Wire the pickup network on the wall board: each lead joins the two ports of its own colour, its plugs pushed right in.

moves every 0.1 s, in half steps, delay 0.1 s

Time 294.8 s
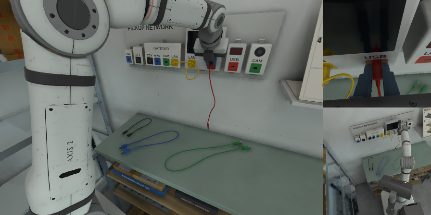C530 R551542410530574560590499456015e466497310

R507500517
R506500512
R502500505
R500500500
R499500497
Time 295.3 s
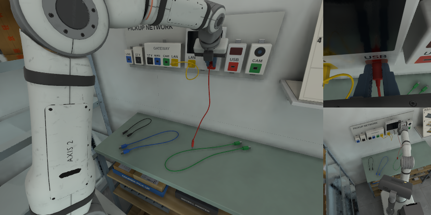C530 R551542410530573561590499456015e465497309

hold
hold
hold
hold
hold
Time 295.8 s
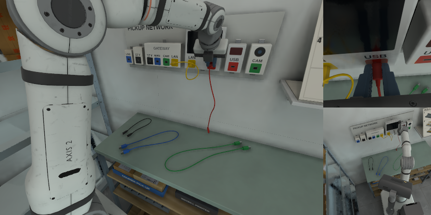C530 R551542410531572562590499456015e465496308

hold
hold
hold
hold
hold
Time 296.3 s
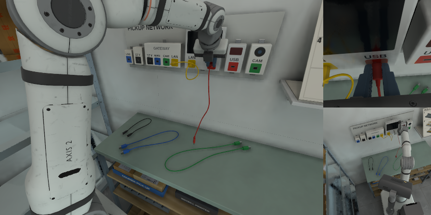C530 R551542410531572562590499456015e465496308

hold
hold
hold
hold
hold
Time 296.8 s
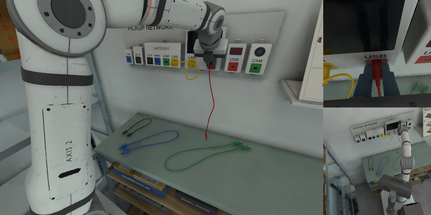C530 R551542410531572562590499456015e465496308

hold
hold
hold
hold
hold
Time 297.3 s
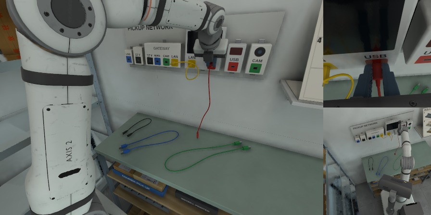C530 R551542410531572562590499456015e465496308

hold
hold
hold
hold
hold
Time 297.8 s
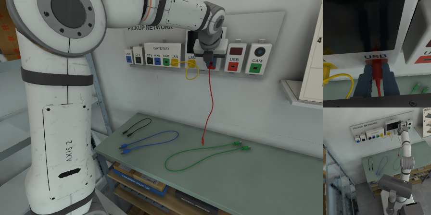C530 R551542410531572562590499456015e465496308

hold
hold
hold
hold
hold
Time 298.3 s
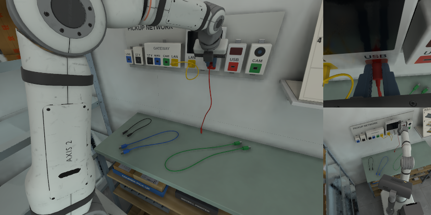C530 R551542410531572562590499456015e465496308

hold
hold
hold
hold
hold
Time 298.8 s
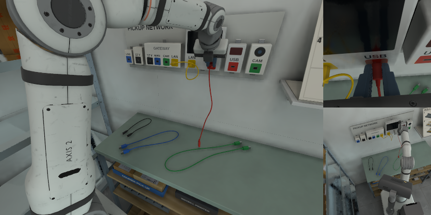C530 R551542410531572562590499456015e465496308

hold
hold
hold
hold
hold
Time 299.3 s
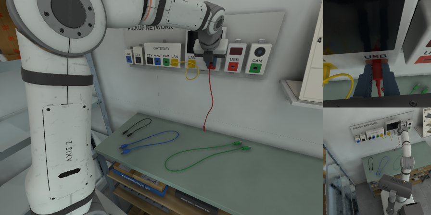C530 R551542410531572562590499456015e465496308

hold
hold
hold
hold
hold
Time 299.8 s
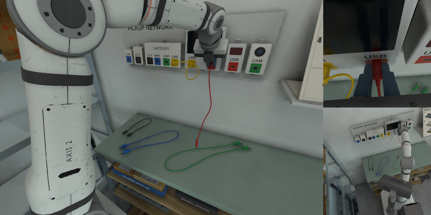C530 R551542410531572562590499456015e465496308

hold
hold
hold
hold
hold
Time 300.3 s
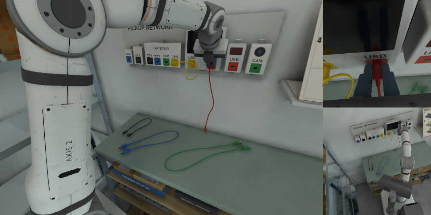C530 R551542410531572562590499456015e465496308

hold
hold
hold
hold
hold
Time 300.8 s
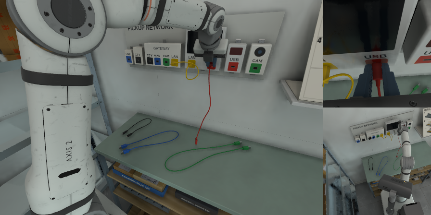C530 R551542410531572562590499456015e465496308

hold
hold
hold
hold
hold
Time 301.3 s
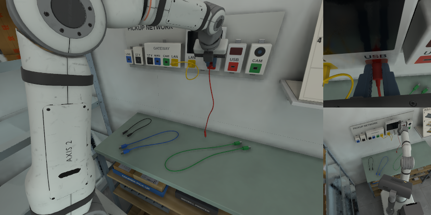C530 R551542410531572562590499457015e465496308

hold
hold
hold
hold
hold
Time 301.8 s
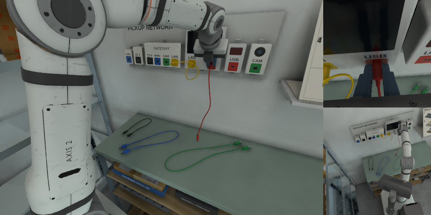C530 R551542410531572562590499457015e465496308

hold
hold
hold
hold
hold
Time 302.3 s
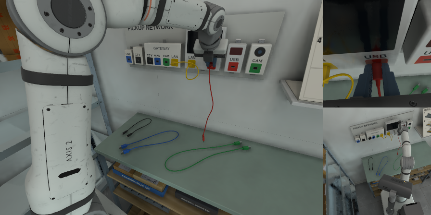C530 R551542410531572562590499457015e465496308

hold
hold
hold
hold
hold
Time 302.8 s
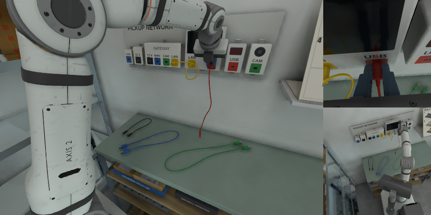C530 R551542410531572562590499457015e465496308

hold
hold
hold
hold
hold
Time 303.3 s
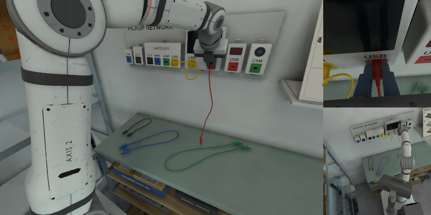C530 R551542410531572562590499457015e465496308

hold
hold
hold
hold
hold
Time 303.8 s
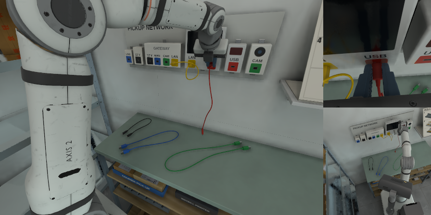C530 R551542410531572562590499457015e465496308

hold
hold
hold
hold
hold
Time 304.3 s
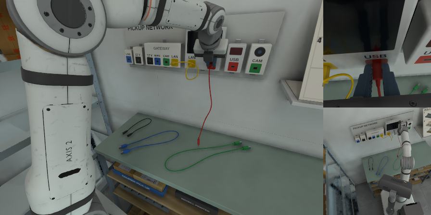C530 R551542410531572562590499457015e465496308

hold
hold
hold
hold
hold
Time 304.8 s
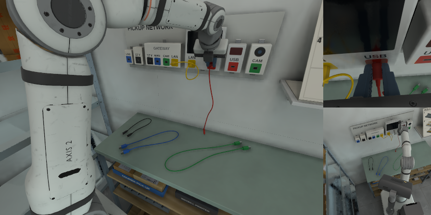C530 R551542410531572562590499457015e465496308

hold
hold
hold
hold
hold
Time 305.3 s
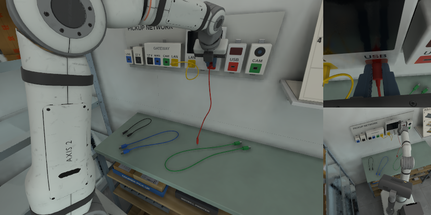C530 R551542410531572562590499457015e465496308

hold
hold
hold
hold
hold
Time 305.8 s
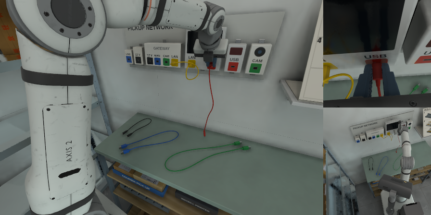C530 R551542410531572562590499457015e465496308

hold
hold
hold
hold
hold
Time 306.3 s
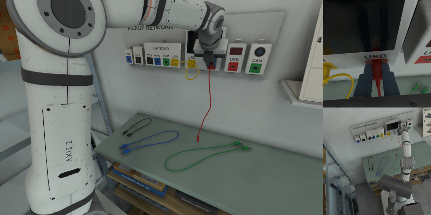C530 R551542410531572562590499457015e465496308

hold
hold
hold
hold
hold
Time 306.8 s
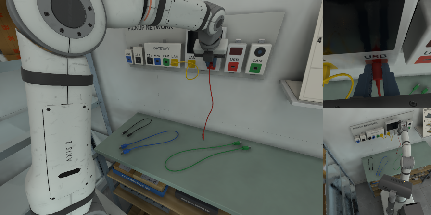C530 R551542410531572562590499457015e465496308

hold
hold
hold
hold
hold
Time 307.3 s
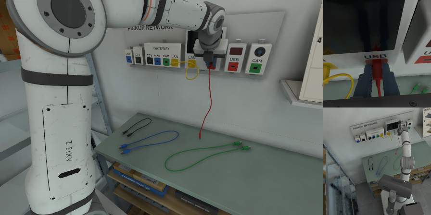C530 R551542410531572562590499457015e465496308

hold
hold
hold
hold
hold
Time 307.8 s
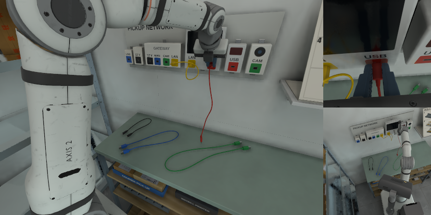C530 R551542410531572562590499457015e465496308

hold
hold
hold
hold
hold
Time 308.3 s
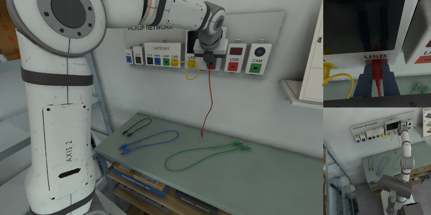C530 R551542410531572562590499457015e465496308

hold
hold
hold
hold
hold
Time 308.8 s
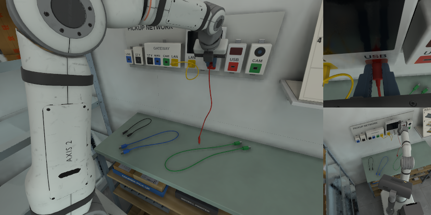C530 R551542410531572562590499457015e465496308

hold
hold
hold
hold
hold
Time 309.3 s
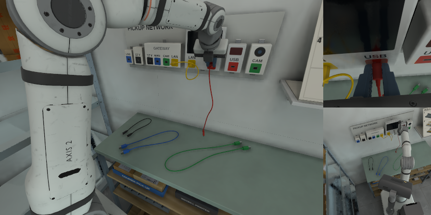C530 R551542410531572562590499457015e465496308

hold
hold
hold
hold
hold
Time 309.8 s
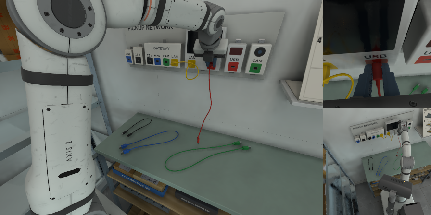C530 R551542410531572562590499457015e465496308

hold
hold
hold
hold
hold
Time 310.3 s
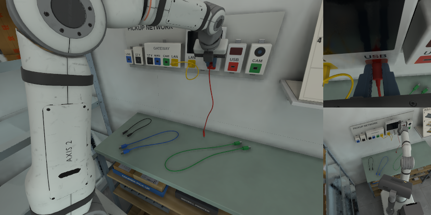C530 R551542410531572562590499457015e465496308

hold
hold
hold
hold
hold
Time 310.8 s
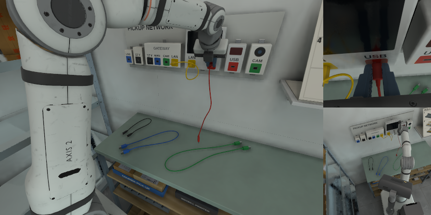C530 R551542410531572562590499457015e465496308

hold
hold
hold
hold
hold
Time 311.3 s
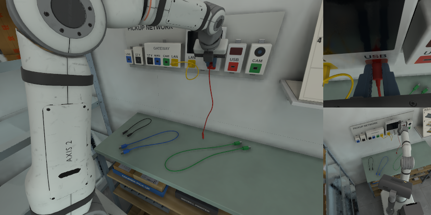C530 R551542410531572562590499457015e465496308

hold
hold
hold
hold
hold
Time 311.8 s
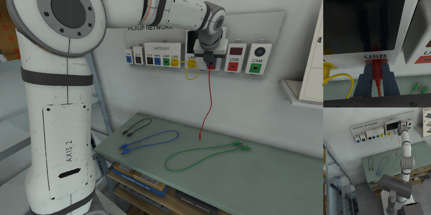C530 R551542410531572562590499457015e465496308

hold
hold
hold
hold
hold
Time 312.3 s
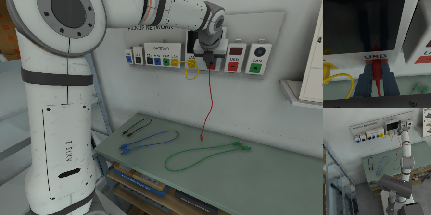C530 R551542410531572562590499457015e465496308

hold
hold
hold
hold
hold
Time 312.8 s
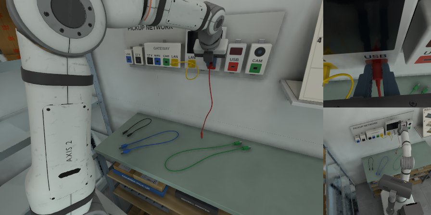C530 R551542410531572562590499457015e465496308

hold
hold
hold
hold
hold
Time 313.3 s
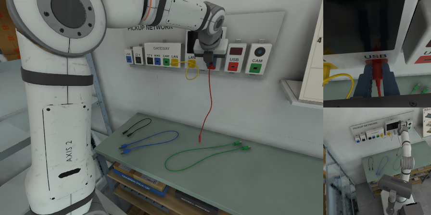C530 R551542410531572562590499456015e465496308

hold
hold
hold
hold
hold
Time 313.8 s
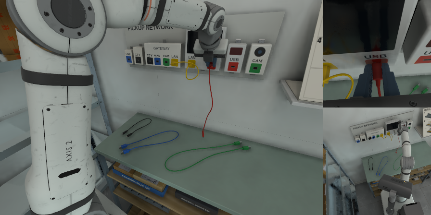C530 R551542410531572562590499456015e465496308

hold
hold
hold
hold
hold
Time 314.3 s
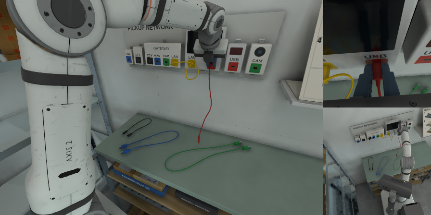C530 R551542410531572562590499456015e465496308

hold
hold
hold
hold
hold
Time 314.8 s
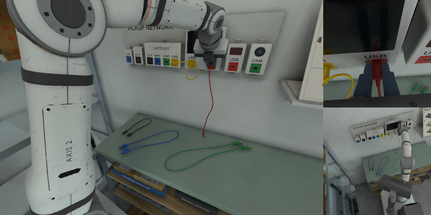C530 R551542410531572562590499456015e465496308

hold
hold
hold
hold
hold
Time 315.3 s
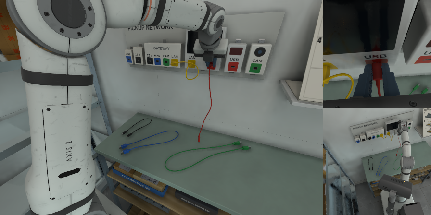C530 R551542410531572562590499456015e465496308

hold
hold
hold
hold
hold
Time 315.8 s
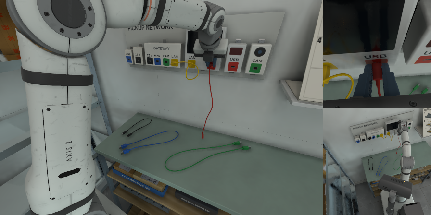C530 R551542410531572562590499457015e465496308

hold
hold
hold
hold
hold
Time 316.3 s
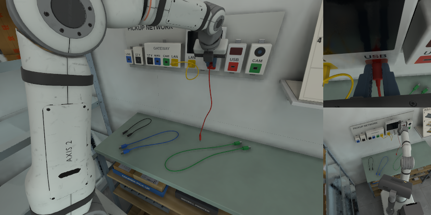C530 R551542410531572562590499456015e465496308

hold
hold
hold
hold
hold
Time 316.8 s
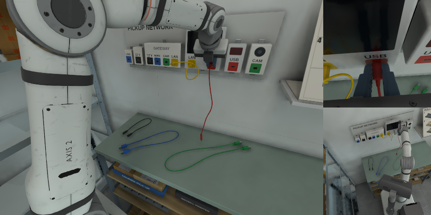C530 R551542410531572562590499456015e465496308

hold
hold
hold
hold
hold
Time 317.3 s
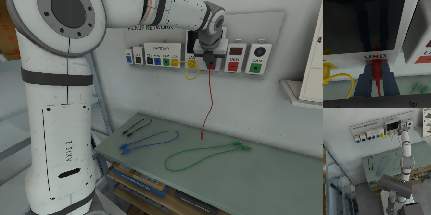C530 R551542410531572562590499456015e465496308

hold
hold
hold
hold
hold
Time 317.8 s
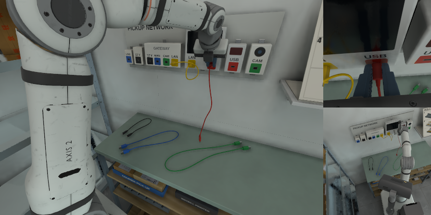C530 R551542410531572562590499456015e465496308

hold
hold
hold
hold
hold
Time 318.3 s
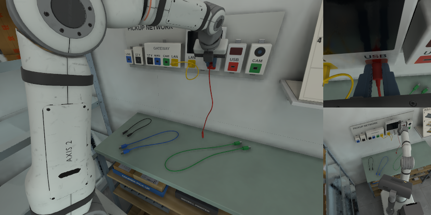C530 R551542410531572562590499456015e465496308

hold
hold
hold
hold
hold
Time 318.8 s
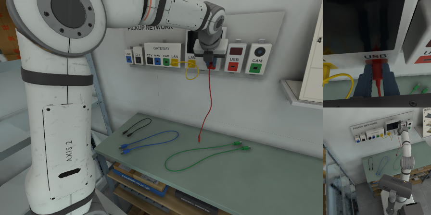C530 R551542410531572562590499456015e465496308

hold
hold
hold
hold
hold
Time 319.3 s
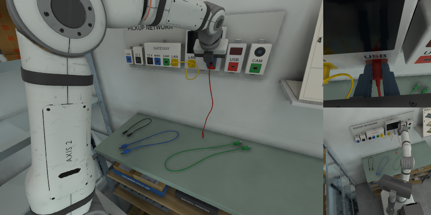C530 R551542410531572562590499456015e465496308

hold
hold
hold
hold
hold
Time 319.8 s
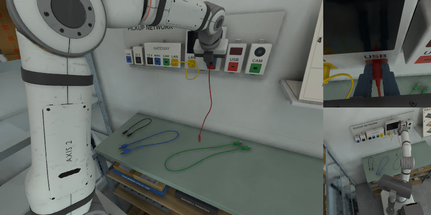C530 R551542410531572562590499456015e465496308

hold
hold
hold
hold
hold
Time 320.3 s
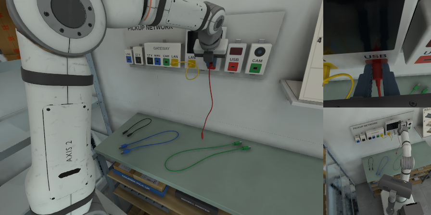C530 R551542410531572562590499456015e465496308

hold
hold
hold
hold
hold
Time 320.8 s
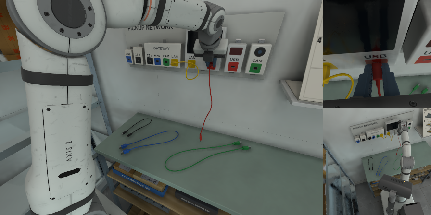C530 R551542410531572562590499456015e465496308

hold
hold
hold
hold
hold
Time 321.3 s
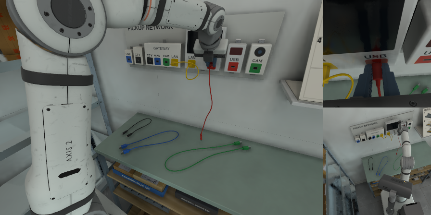C530 R551542410531572562590499456015e465496308

hold
hold
R499498497500500500515
hold
hold
